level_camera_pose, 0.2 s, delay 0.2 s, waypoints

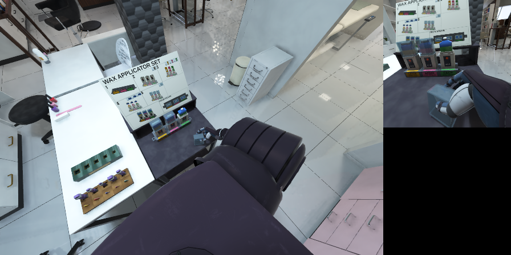R 52 723 331, -68 68 -27, -37 0 93, 31, tips 16 21 104, 18 68 107, -3 61 105, -8 34 51, -18 33 46. Base. Head -44 61. Camera 783, 0 87 49, 100 0 0
R513681333432568473463500593031t500500500i500500500m500500500r500500500l500500500 B500500500 E500500

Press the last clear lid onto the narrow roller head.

R513658333432569473463500593017t496530488i501493500m506475489r500500497l500500498 E503499
